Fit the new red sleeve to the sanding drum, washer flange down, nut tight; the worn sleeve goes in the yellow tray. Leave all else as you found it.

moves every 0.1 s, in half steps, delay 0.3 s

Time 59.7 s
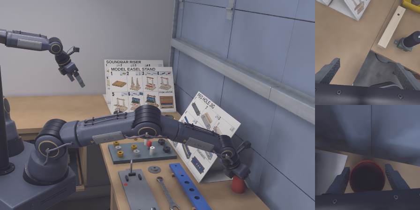C520 R604677529550580534556500417070e503603492 L408624651539587532564500423110e314561601

hold
R498498500500500500497
R498496498
R496496498500500500497
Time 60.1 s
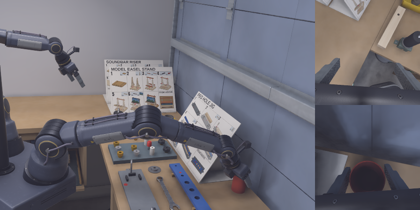C520 R604677529550580534556500417067e503604492 L408624651539587532564500423110e314561601

hold
R498498500500500500497
hold
R498498500500500500497
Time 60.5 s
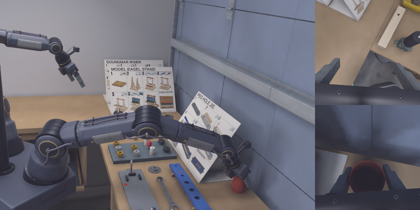C520 R604677529549580534557500418061e503603492 L408624651539587532564500423110e314561601

hold
R496496500500500500497
hold
R498496500500500498497
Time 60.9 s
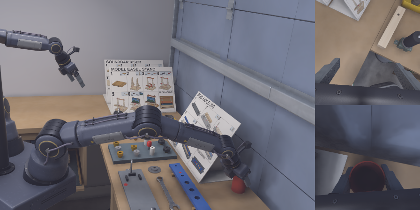C520 R604677529549580534556500417055e503604492 L408624652539587532564500423110e314561601

hold
hold
R498482498
R494466496500500500497
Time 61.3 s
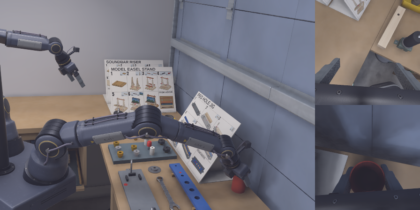C520 R604677530550580534556500417053e503603492 L408624652539587532564500423110e314561601

R478456487
R457456474
R436458456
R420464445
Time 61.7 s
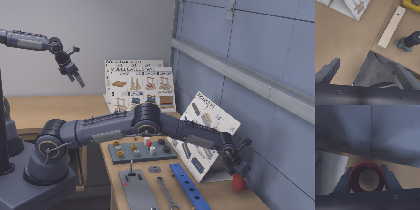C520 R603673529550580534556499417053e502601491 L408624652539587532564500423110e314561601

R414466441
R412466443
R410464443
R408464451
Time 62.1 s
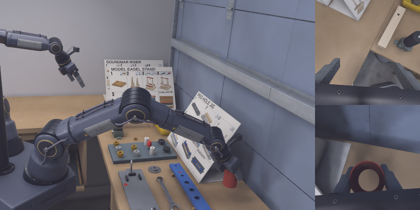C520 R590665519550580534556499417053e493586483 L408624651539587532564500423110e314561601

R405460475502498502500
R406456507502496502500
R414454547500494500500
R423456577500492500500
